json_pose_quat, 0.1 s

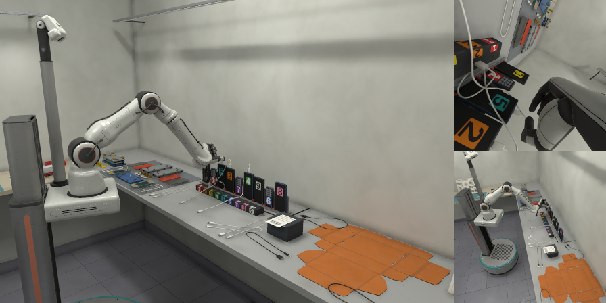R 802 337 987, 91 38 -18, -38 92 1, 4, tips 24 48 154, 26 85 157, 9 61 105, -14 57 94, -31 56 84. Base. Camera 106 -1652 1538, 34 91 -24, 94 -35 -1
{"arm": {"position": [0.802, 0.337, 0.987], "rotation": [0.628, -0.146, 0.753, 0.130], "gripper": 0.004, "thumb": [0.024, 0.048, 0.154], "index": [0.026, 0.085, 0.157], "middle": [0.009, 0.061, 0.105], "ring": [-0.014, 0.057, 0.094], "little": [-0.031, 0.056, 0.084]}, "base": [0.000, 0.000, 0.000]}

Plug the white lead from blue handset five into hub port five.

{"arm": {"position": [0.778, 0.326, 1.000], "rotation": [0.596, -0.144, 0.779, 0.128], "middle": [0.009, 0.062, 0.105], "ring": [-0.014, 0.058, 0.094], "little": [-0.030, 0.056, 0.084]}}
